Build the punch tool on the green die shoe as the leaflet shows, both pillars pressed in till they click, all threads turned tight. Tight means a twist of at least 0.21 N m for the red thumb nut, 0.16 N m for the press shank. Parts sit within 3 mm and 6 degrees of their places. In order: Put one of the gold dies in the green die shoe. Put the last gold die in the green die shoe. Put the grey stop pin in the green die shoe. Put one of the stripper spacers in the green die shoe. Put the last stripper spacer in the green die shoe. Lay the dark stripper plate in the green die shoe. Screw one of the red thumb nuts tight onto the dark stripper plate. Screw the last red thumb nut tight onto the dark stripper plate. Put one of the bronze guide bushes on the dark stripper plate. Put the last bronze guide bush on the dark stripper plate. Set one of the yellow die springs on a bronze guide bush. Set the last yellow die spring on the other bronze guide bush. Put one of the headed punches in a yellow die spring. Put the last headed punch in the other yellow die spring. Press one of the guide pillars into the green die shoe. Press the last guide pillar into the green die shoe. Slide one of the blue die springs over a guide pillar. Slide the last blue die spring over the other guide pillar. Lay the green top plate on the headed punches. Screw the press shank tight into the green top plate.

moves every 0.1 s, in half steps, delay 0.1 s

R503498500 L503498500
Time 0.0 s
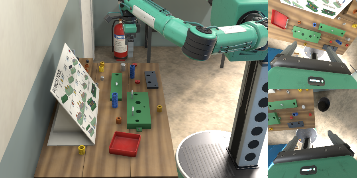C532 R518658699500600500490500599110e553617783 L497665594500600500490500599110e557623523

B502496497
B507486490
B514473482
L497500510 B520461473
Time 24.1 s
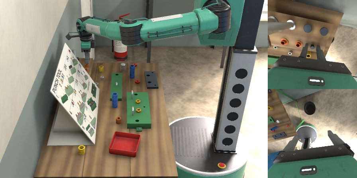C532 R508658762500600500509500600110e559617837 L440725680500600500499500600030e501652610

L502498499500500500500
hold
hold
hold
L503478498
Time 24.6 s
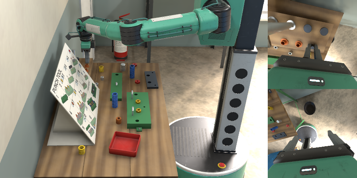C532 R508658762500600499509500600110e559617837 L440725680500600500499500600012e501652610

L506456495
L520436480
L540430463
L559446442e522470419
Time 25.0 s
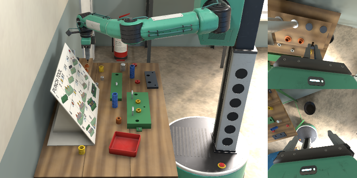C532 R508658762500600499509501600110e559617837 L442717679500600500499500600012e501648607

L575472427e529478409
L582494419
L584504418
L582508419
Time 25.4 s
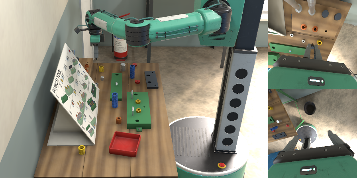C532 R508658762500600499509501600110e559617837 L456710665499600500499500600012e508643587

L584512418
L583514417e560500416
L580514416
L578514417
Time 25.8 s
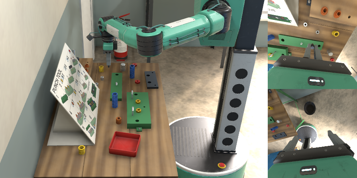C532 R508658762500600499509500600110e559617837 L473712648500600500499500600012e520643567

L578514417
L577512416
L574512415
L573512414
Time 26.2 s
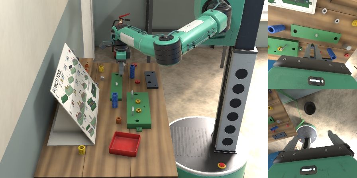C532 R508658762500600500509500600110e559617837 L489715630500600500499500600012e537644551

L570512413
L569514412
L567514408
L560512403
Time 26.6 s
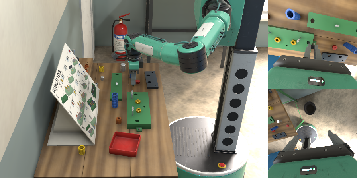C532 R508658761500600500509500600110e559616837 L504719611500600500499500600012e559644538

L551512405
L535514409
L521516417
L508518444
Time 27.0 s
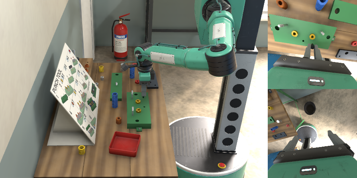C532 R508658761500600500509500600110e559617837 L514722591500600501499499600012e582642531

L501518472
L498510491
hold
hold
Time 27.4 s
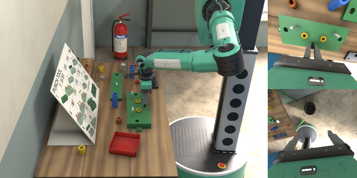C532 R508658761500600500509500600110e559617837 L515726583501600500499500600012e587642530

hold
hold
hold
L501498504
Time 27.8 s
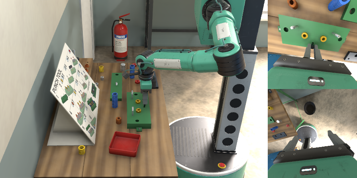C532 R508658761500600500509500600110e559616837 L515725583500600500499500600012e587642530

hold
hold
hold
L501504502
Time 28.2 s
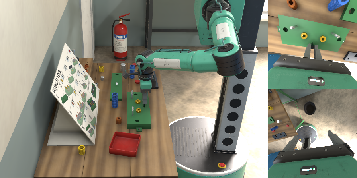C532 R508658761500600500509500600110e559616837 L515725583500600500499500600012e586642530

L500510500
L500512500
L501512502
L501516502
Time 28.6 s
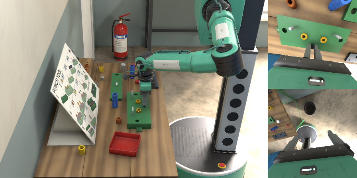C532 R508658761500600500509500600110e559616837 L515727583501600500499500600012e586642530

L503520500
hold
hold
L501500502
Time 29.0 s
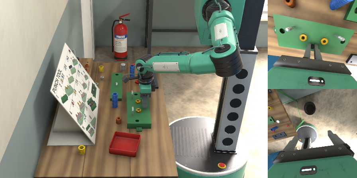C532 R508658761500600500509500600110e559616837 L515731583500600500499500600012e584642530

hold
L501500502499500498512
hold
hold
hold
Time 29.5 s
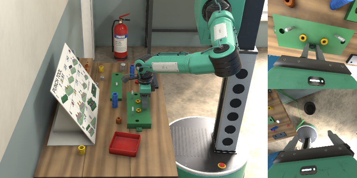C532 R508658761500600500509500600110e559617837 L515731583501600500499500600024e584643530

L503496500
L503480500501506502500
L499460506501514502500
L489440526500532500500
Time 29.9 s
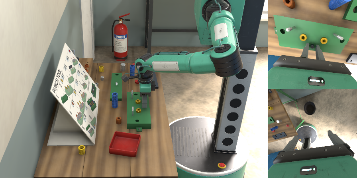C532 R508658761500600500509500600110e559617837 L515728583501600500502500600024e584642530

L480432550500550500505
L464444572500560500500
Re499502498 L455468583500560500500e402504523
L445486590500560500500e387498532
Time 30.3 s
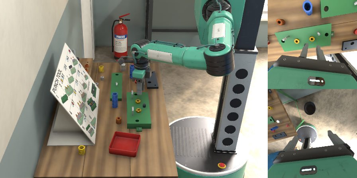C532 R508658761500600500509500600110e559616837 L509717595501600500538500593029e578643531

L440496587500560500500e385498540
L437508584500560500500e392504545
L434512579501560502500
L428516574501560502500
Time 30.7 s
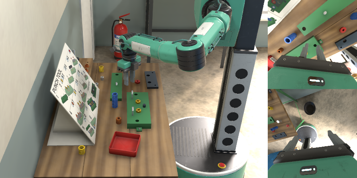C532 R508658761500600500509500600110e559617837 L495717613501600499574500567029e554643540

L424518569501560502500
L419518565501560502500
L417518559501560502500e418506571
L412518553501560502500
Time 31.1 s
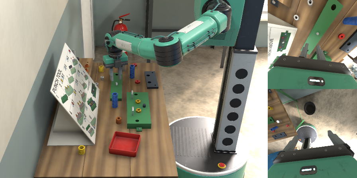C532 R508658762500600500509500600110e559617837 L478721627501600500596499529029e535645552

L413516547501558502500
L421520538501552502500
L431522528501546502500
L455520516500532503500
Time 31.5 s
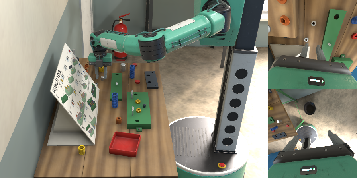C532 R508658762500600500509500600110e559617837 L460726637501600500599499488029e521647567

L479518508500520503500
L496510501
hold
L502498499500500500500
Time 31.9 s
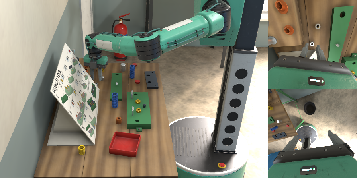C532 R508658762500600500509500600110e559617837 L456729639500600500597500475029e517650572

hold
hold
L502498499
hold
L503498498
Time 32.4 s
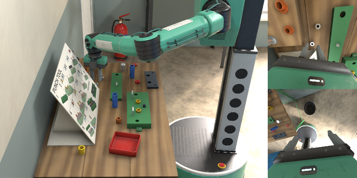C532 R508658762500600500509500600110e559617837 L456729639500600500597500475029e517650572

L503498498
hold
L502498499
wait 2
L502516499
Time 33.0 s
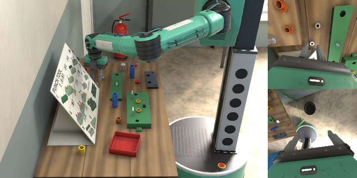C532 R508658762500600500509500600110e559617837 L456729638500600500597500475029e517650572

L500534500e494512512
L502540499
L502532499
L502518499
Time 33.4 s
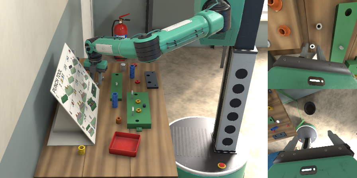C532 R508658762500600500509500600110e559616837 L456736638501600500597499475029e517652573

hold
hold
L503498500501500502471
L503498500
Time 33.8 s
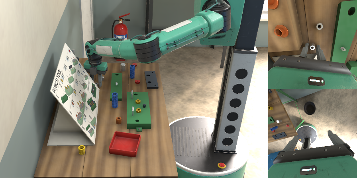C532 R508658762500600500509500600110e559616837 L455737638500600500597500475028e517653573

hold
hold
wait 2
L506478501500492500500
L513458498500480500500
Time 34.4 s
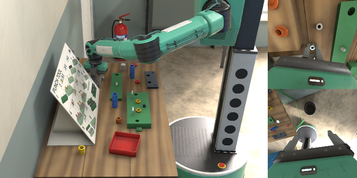C532 R508658762500600500509500600110e559616837 L456737638500600500597500476017e517653573

L539440489500462500500
L565436474499450498500
L577442453500442500500e551470435
L576456434500442500500e564472428
